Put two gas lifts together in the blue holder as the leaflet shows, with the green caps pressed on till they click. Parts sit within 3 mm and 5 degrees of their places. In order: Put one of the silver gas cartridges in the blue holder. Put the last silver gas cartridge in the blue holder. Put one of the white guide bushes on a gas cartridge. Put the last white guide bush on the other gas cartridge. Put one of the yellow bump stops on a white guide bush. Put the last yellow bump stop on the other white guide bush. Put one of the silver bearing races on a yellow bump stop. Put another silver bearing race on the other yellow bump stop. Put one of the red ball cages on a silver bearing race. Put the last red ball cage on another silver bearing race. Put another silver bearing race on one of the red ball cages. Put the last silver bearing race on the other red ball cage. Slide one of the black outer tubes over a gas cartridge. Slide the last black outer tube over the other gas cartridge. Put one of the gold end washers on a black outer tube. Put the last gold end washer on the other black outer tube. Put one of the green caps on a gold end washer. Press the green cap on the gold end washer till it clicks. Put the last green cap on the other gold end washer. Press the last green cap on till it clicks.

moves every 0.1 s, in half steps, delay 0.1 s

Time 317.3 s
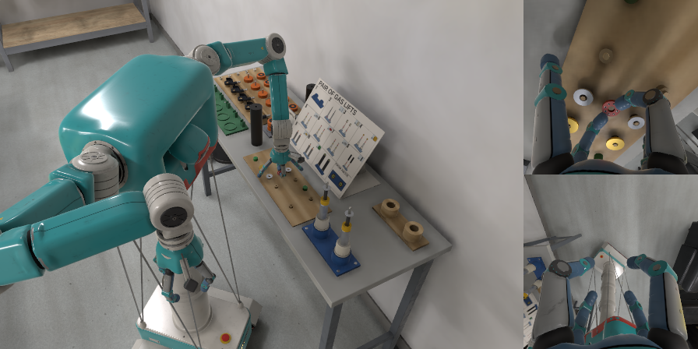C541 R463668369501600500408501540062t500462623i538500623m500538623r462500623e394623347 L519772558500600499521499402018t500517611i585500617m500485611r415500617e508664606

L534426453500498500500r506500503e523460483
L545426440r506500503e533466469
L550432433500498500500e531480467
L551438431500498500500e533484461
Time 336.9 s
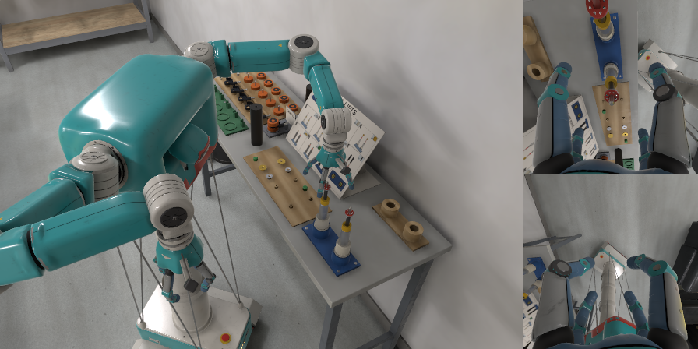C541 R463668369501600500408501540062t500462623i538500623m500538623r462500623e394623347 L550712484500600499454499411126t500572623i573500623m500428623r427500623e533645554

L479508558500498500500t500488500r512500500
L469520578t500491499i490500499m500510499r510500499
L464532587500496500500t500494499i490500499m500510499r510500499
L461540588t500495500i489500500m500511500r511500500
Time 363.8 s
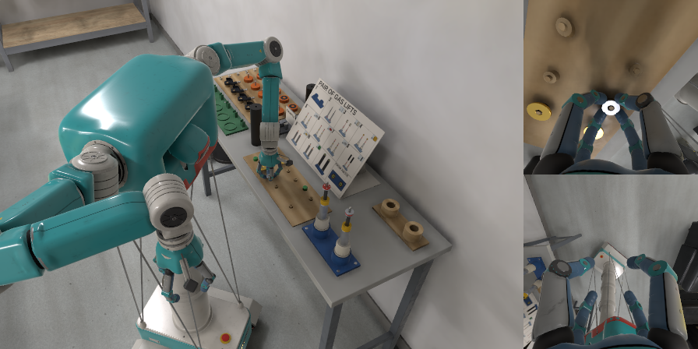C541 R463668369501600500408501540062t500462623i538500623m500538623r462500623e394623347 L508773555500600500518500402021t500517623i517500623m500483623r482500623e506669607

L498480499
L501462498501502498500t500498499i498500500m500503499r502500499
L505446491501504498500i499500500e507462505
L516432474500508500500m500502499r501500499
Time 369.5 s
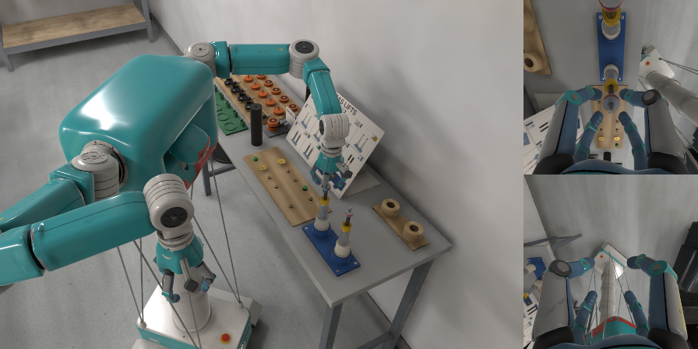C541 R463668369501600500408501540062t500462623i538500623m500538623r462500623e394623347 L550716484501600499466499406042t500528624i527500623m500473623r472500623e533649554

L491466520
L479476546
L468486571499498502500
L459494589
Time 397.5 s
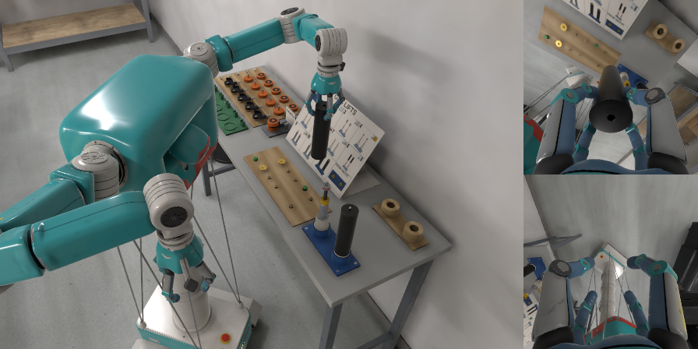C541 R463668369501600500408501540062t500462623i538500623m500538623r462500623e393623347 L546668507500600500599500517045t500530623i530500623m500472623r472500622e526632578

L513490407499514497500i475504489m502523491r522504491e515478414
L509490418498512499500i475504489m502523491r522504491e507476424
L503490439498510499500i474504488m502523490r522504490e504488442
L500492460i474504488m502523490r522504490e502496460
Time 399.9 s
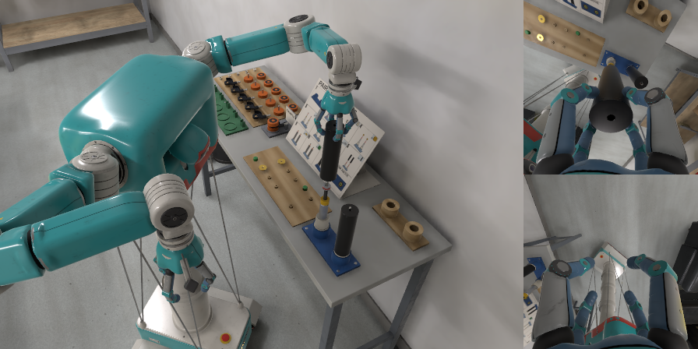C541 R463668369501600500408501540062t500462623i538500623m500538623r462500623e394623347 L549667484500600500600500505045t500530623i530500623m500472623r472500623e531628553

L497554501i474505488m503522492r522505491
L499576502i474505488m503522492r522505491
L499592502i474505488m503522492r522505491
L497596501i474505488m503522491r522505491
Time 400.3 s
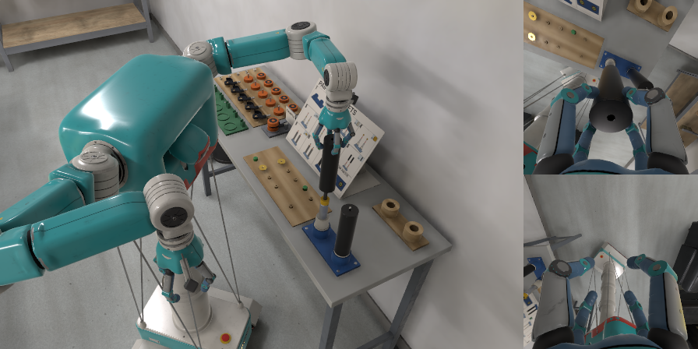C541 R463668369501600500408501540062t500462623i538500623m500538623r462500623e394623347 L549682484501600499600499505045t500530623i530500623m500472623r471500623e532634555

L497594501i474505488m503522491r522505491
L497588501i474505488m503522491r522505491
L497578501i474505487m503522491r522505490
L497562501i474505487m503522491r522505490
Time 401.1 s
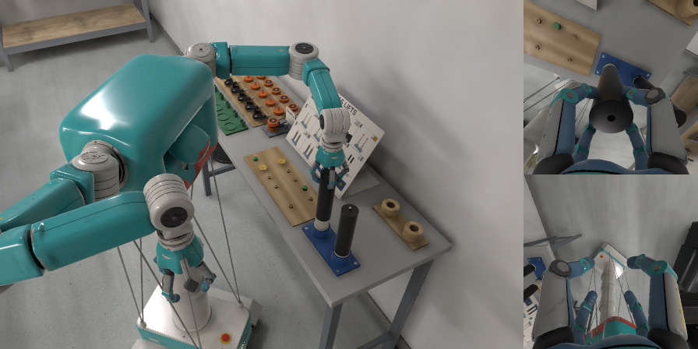C541 R463668369501600500408501540062t500462623i538500623m500538623r462500623e394623347 L550713484501600499600499505045t500530623i530500622m500472623r472500622e533651555

L500530500i475505489m503521492r521505491
L500518500i475505489m503521492r521505491
L496514501i474505489m503521492r521505491
L497512501i474505488m503521491r521506491
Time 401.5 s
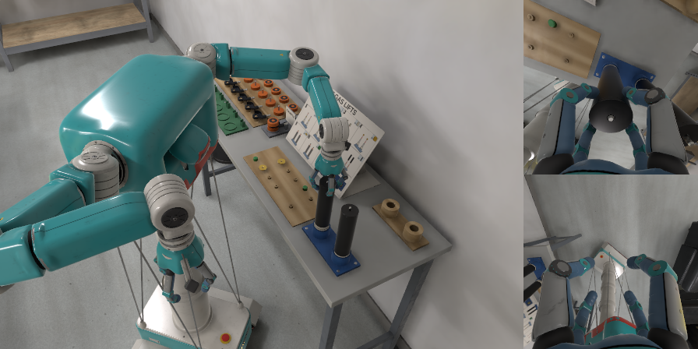C541 R463668369501600500408501540062t500462623i538500623m500538623r462500623e394623347 L550720484501600499600500505045t500530623i530500622m500472623r472500622e533655555

L497506501i474505488m504521492r521506491
L497500501i474505488m504521492r521506491
Li474505488m504521492r521506491
Li474505488m504521492r521506491
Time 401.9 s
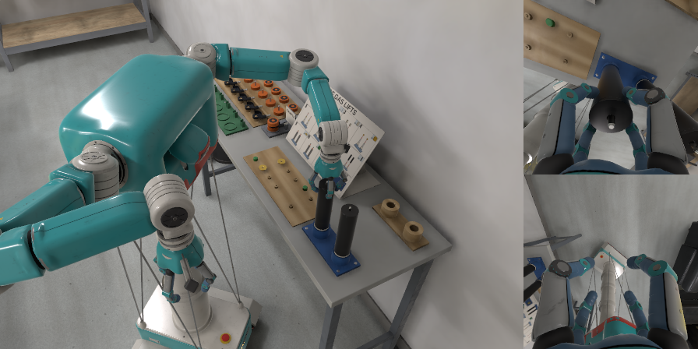C541 R463668369501600500408501540062t500462623i538500623m500538623r462500623e394623347 L549722484501600499600499505045t500530623i530500622m500472623r472500622e533657554

Li474506488m504521492r521506491
Li474506488m504521492r521506491
Li474506488m504521492r521506491
Li474506488m504520492r521506491
Li474506488m504520492r521506491
L499498502t500490497i486503496m502511497r511503497
Lt500501500i499500500m500501500r501500500
Lt500502500i501500500m500499500r499500500
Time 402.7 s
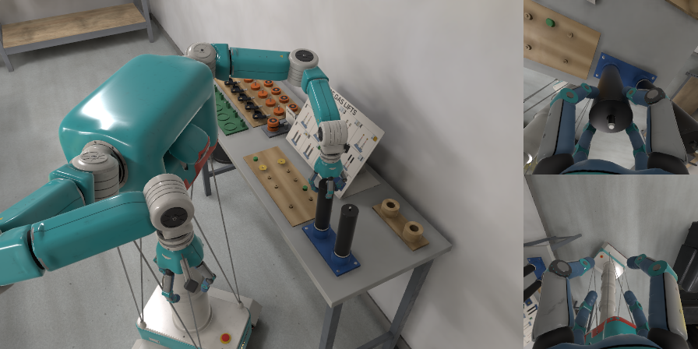C541 R463668369501600500408501540062t500462623i538500623m500538623r462500623e394623347 L549722484501600499600499505045t500530623i530500622m500472623r472500622e533657555

Lt500502500i503500500m500497500r498500500
Lt500503500i503500500m500496500r497500500
Lt500507500i508500500m500490500r492500500
Li506500500m500492500r492500500
hold
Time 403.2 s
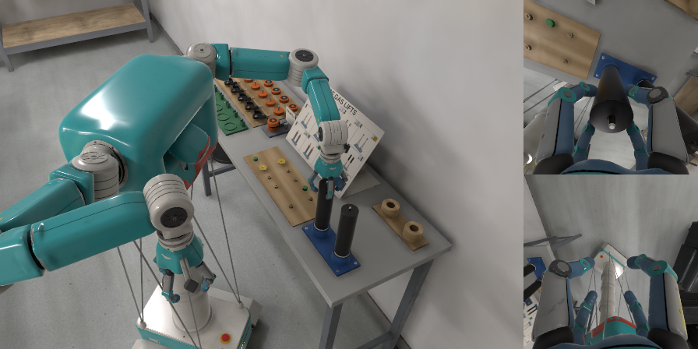C541 R463668369501600500408501540062t500462623i538500623m500538623r462500623e394623347 L549723484501600499600499505055t500535624i534500623m500467623r467500623e533657555

L498496499i502500500
hold
L498484499
L498462499
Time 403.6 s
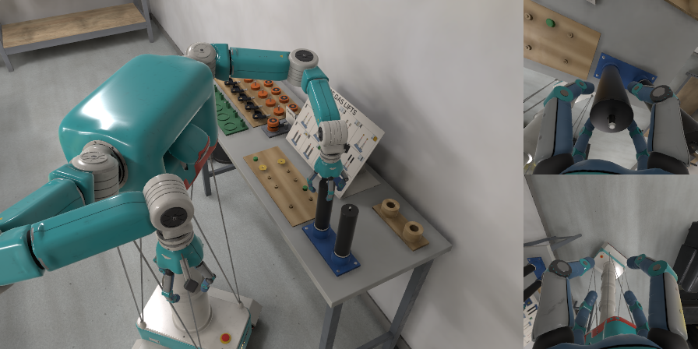C541 R463668369501600500408501540062t500462623i538500623m500538623r462500623e394623347 L549722484501600499600499505065t500539623i538500623m500461623r461500623e533657554

L497444501t500491500i492500500m500509500r508500500
L497438501t500497500i497500500m500503500r503500500
L491448512t500492498i488500498m500512497r512500498
L476466530500502500500t500494500i495500500m500505500r505500500
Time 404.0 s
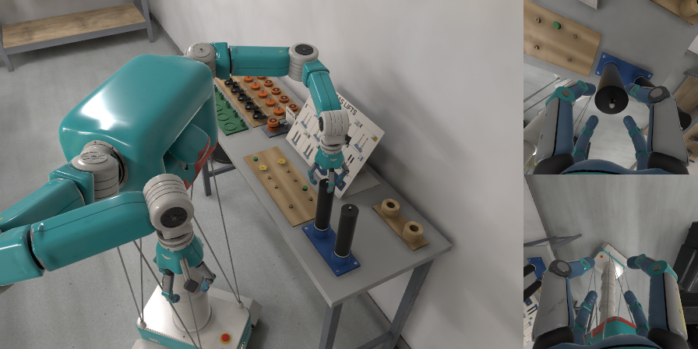C541 R463668369501600500408501540062t500462623i538500623m500538623r462500623e394623347 L549712484501600499600499505056t500534624i535500623m500465623r465500623e533651555

L460488551t500495500m500505500
L444506571499504502500t500496501i498500501m500502501r503500501
L438522582t500495498i493500498m500507498r508500498
L440532582500504500500t500489496i483500494m500517494r518500494
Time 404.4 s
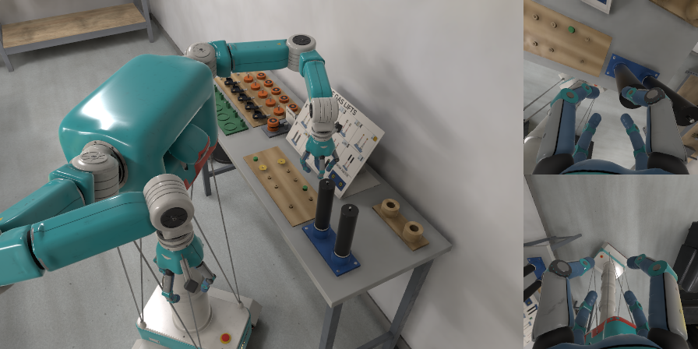C541 R463668369501600500408501540062t500462623i538500623m500538623r462500623e394623347 L541710494501600499600499503045t500529623i530500623m500471623r470500623e532649567

L443540581t500499500i499500500m500500501r501500500
L446544583502504501500t500503502i504500502m500496502r496500502
L449548581502504501500t500506502
L451552580500504500500t500503501
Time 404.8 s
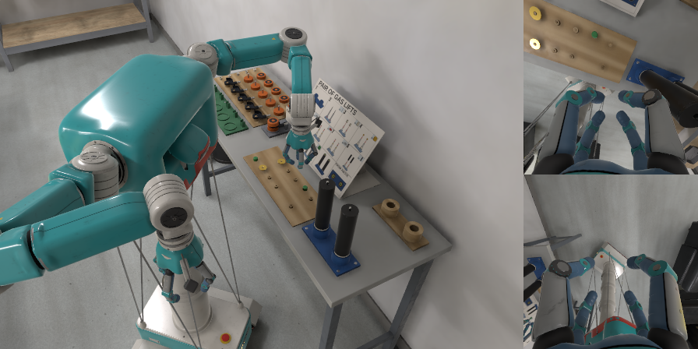C541 R463668369501600500408501540062t500462623i538500623m500538623r462500623e394623347 L529718512501600499600499501035t500525622i523500621m500477622r477500622e526651584

L455554582500504500500
L458558580501504503500e458502561
L461560577501504503500
L462562575500504500500
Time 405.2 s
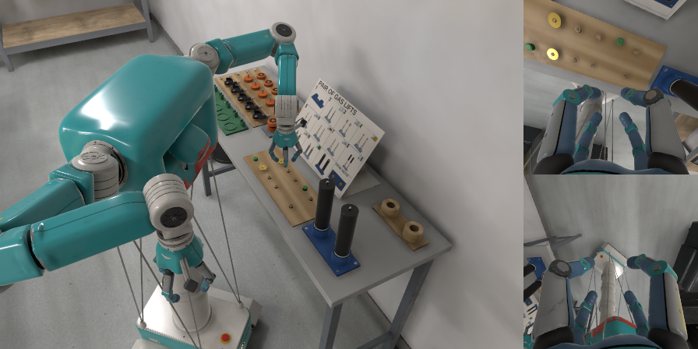C541 R463668369501600500408501540062t500462623i538500623m500538623r462500623e394623347 L519731530501600499600499498042t500528623i527500623m500473623r473500623e517653599

L463566578500504500500
L465568579500504500500
L470566576500504500500
L468566576500504500500
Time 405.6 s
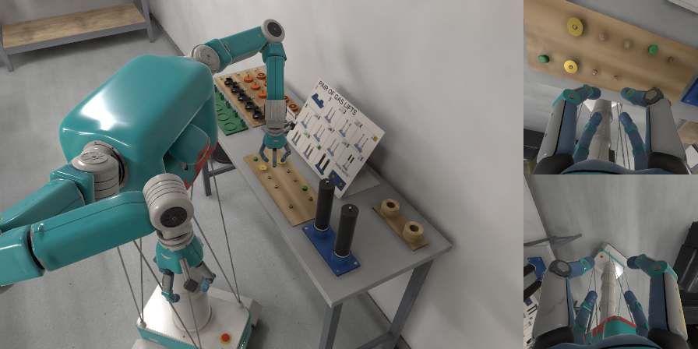C541 R463668369501600500408501540062t500462623i538500623m500538623r462500623e394623347 L511746547500600499600500495042t500528623i527500623m500473623r473500623e506655610

L467562573
L469556567501502498500
L473544556
L479528539500502500500
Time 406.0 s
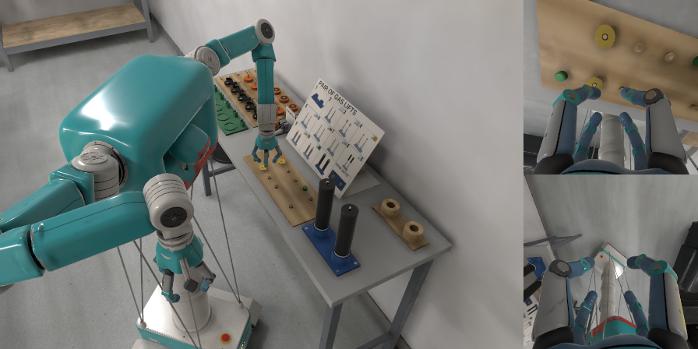C541 R463668369501600500408501540062t500462623i538500623m500538623r462500623e394623347 L505760562500600499600499492042t500528623i527500623m500473623r473500623e498657616

L487514523
L494504511
hold
L500498500
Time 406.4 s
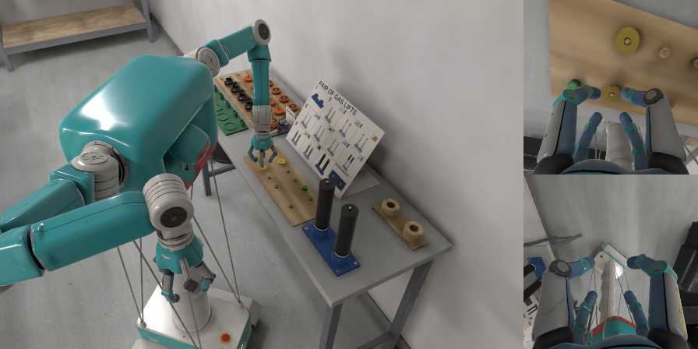C541 R463668369501600500408501540062t500462623i538500623m500538623r462500623e394623347 L502764568500600499600500491042t500528623i527500623m500473623r473500623e495658618

hold
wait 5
L501498498
hold
hold
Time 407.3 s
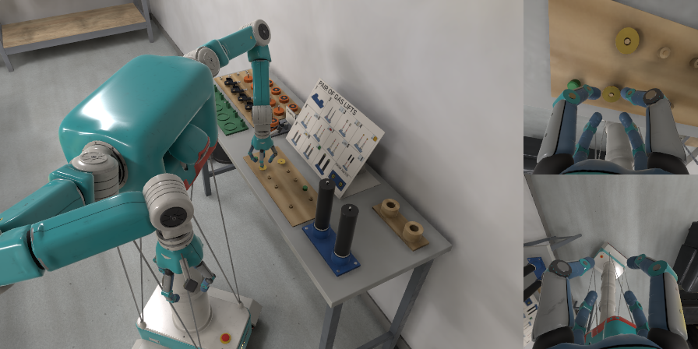C541 R463668369501600500408501540062t500462623i538500623m500538623r462500623e394623347 L502764568500600499600499492042t500528623i527500623m500473623r473500623e495658618

hold
L500514500
L500528500e512520490
L501532498e514526486
L501528498e507524492
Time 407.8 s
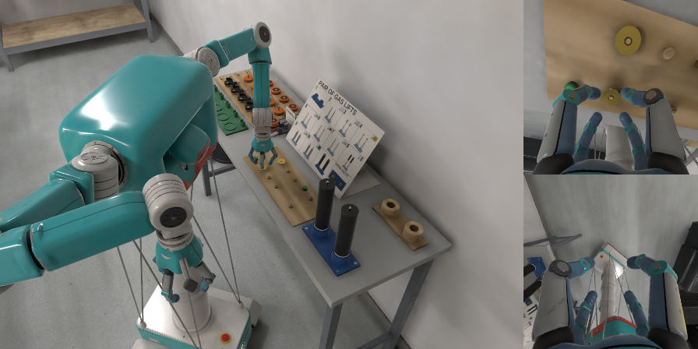C541 R463668369501600500408501540062t500462623i538500623m500538623r462500623e394623347 L502768568500600499600500492042t500528623i527500623m500473623r473500623e497660617

L498522499
L497514501
L499506502
hold
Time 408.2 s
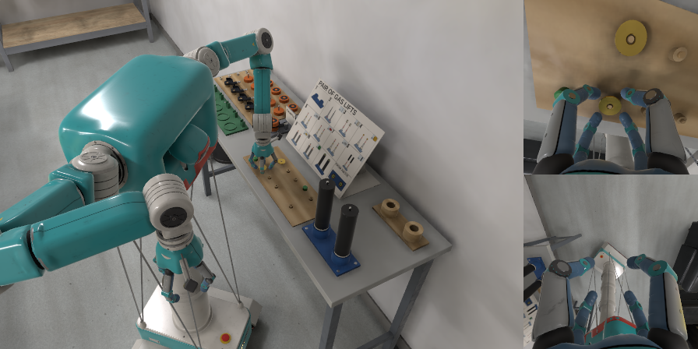C541 R463668369501600500408501540062t500462623i538500623m500538623r462500623e394623347 L502773568500600499600500492042t500528623i527500623m500473623r473500623e498664615

hold
Lt500495500i496500500m500504500r504500500
Li495500500m500505500r505500500
Lt500495500m500505500r505500500
L500498500t500496500i495500500m500505500r505500500
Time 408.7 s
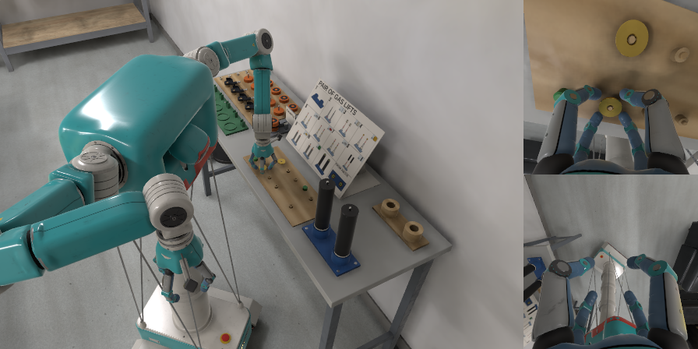C541 R463668369501600500408501540062t500462623i538500623m500538623r462500623e394623347 L502773568500600499600499492037t500525623i525500623m500475623r475500623e498665615

Lt500497499i497500499m500504499r504500499
Lt500498500i497500500m500502500r502500500
Lt500497499i497500499m500504499r504500499
hold
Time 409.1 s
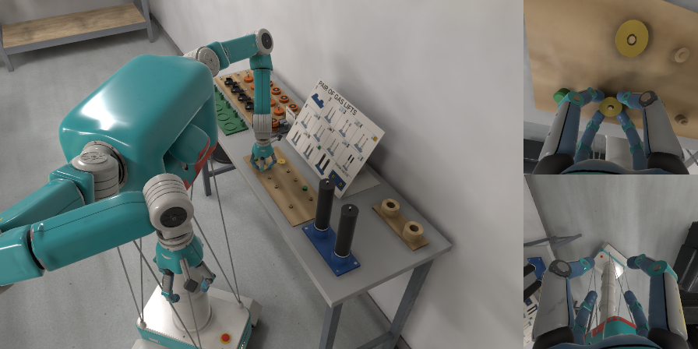C541 R463668369501600500408501540062t500462623i538500623m500538623r462500623e394623347 L502773568500600499600500492029t500521623i521500623m500479623r479500623e498665615

Li497500499
hold
hold
L498490499
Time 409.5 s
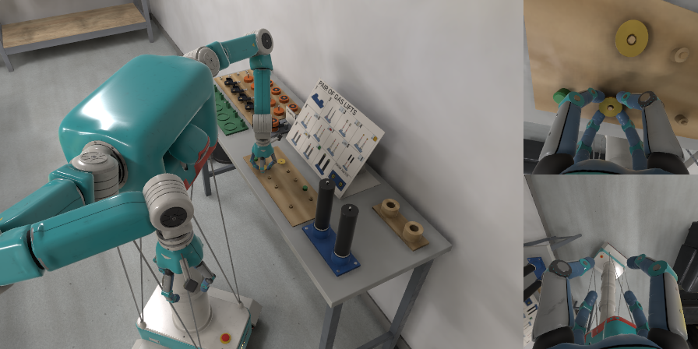C541 R463668369501600500408501540062t500462623i538500623m500538623r462500623e394623347 L502773568500600499600500492027t500520623i521500623m500479623r480500623e498665615

L498478499
L501458496
L507442488
L517426470
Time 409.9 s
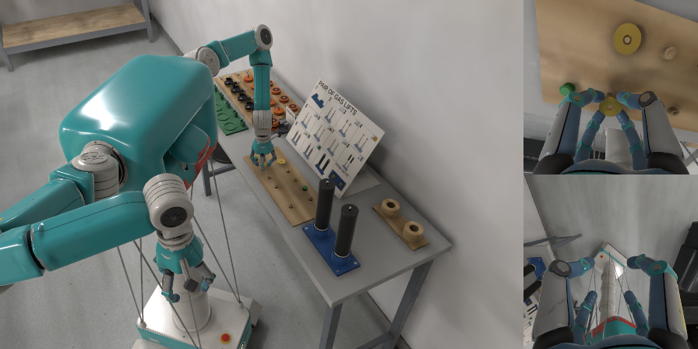C541 R463668369501600500408501540062t500462623i538500623m500538623r462500623e394623347 L502767567501600499600499492027t500520623i521500623m500480623r480500623e497661616

L528418453
L535420438
L538426431
L539432427e546490462
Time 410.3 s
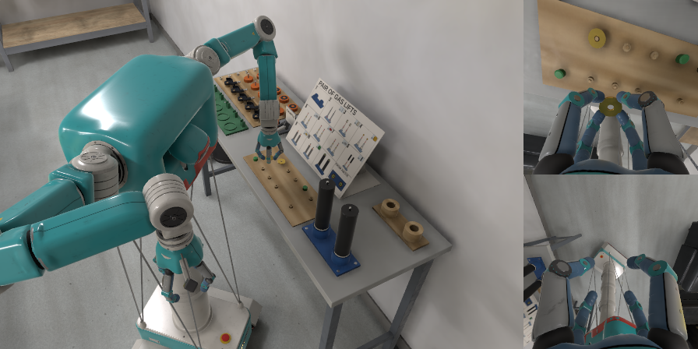C541 R463668369501600500408501540062t500462623i538500623m500538623r462500623e394623347 L509750556501600499600499492027t500520623i521500623m500480623r480500623e500654615

L541434423
L543436422
L543438422
L543440422
